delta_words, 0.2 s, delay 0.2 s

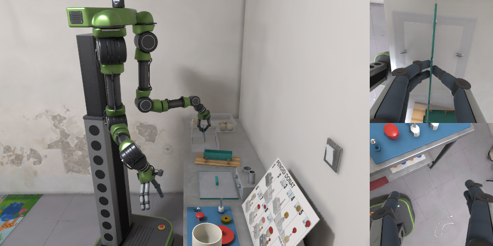R -144 755 1041, 25 91 -34, -37 -24 -90, 126, tips 0 -75 146, 12 74 147, -12 74 147. L 126 767 1883, 1 99 14, 100 -1 -3, 0, tips 0 7 145, 12 -8 146, -12 -7 146. Base. Camera 1672, 0 36 93, 100 1 0

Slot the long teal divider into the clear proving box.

R right 0i500500500m500500500 L left 1 down 11 away 3 tipaway 0t500481491i500516492m500519490 B500500500
